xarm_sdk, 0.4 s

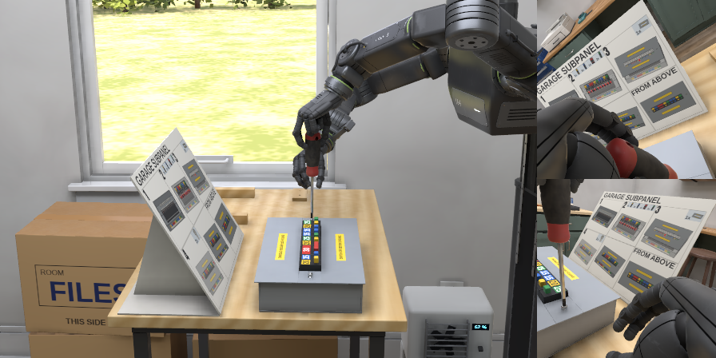R 511 10 114, -3 59 -81, 94 28 17, 18, tips 13 24 104, 20 54 105, 5 55 105, -8 34 56, -18 33 50. L 539 147 246, -1 -1 -100, -99 -12 1, 26, tips 12 -20 104, 20 -59 106, 5 -59 105, -8 -36 47, -18 -35 43. Base. Camera 861 1698 619, -14 -95 -27, -99 15 -1
right.set_servo_cartesian([511.3, 9.9, 114.1, 167.8, -34.5, 113.4])
right.set_gripper_position(189)
right.move_thumb(12.5, 24.1, 104.2)
right.move_index(20.0, 54.1, 105.3)
right.move_middle(5.1, 55.1, 105.2)
right.move_ring(-8.3, 33.7, 55.7)
right.move_little(-18.0, 32.7, 50.2)
left.set_servo_cartesian([539.3, 146.6, 246.2, 179.5, -0.5, -82.8])
left.set_gripper_position(275)
left.move_thumb(11.9, -20.0, 104.0)
left.move_index(20.3, -58.7, 105.6)
left.move_middle(5.0, -58.8, 104.9)
left.move_ring(-8.3, -36.2, 46.9)
left.move_little(-18.0, -34.7, 42.6)
base.move(0.0, 0.0, 0.0)

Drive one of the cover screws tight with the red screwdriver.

right.set_servo_cartesian([511.2, 8.7, 114.4, 167.8, -34.5, 113.4])
right.set_gripper_position(190)
right.move_thumb(12.5, 23.9, 104.3)
right.move_index(20.0, 53.6, 104.8)
right.move_little(-17.9, 32.5, 50.1)
left.set_servo_cartesian([541.5, 146.3, 243.3, 180.5, 0.2, -88.9])
left.set_gripper_position(116)
left.move_thumb(13.8, -39.3, 98.0)
left.move_index(18.7, -48.8, 103.3)
left.move_middle(5.5, -48.1, 101.5)
left.move_ring(-8.6, -35.6, 46.5)
left.move_little(-17.4, -34.0, 43.4)
base.move(0.0, 0.1, 0.0)
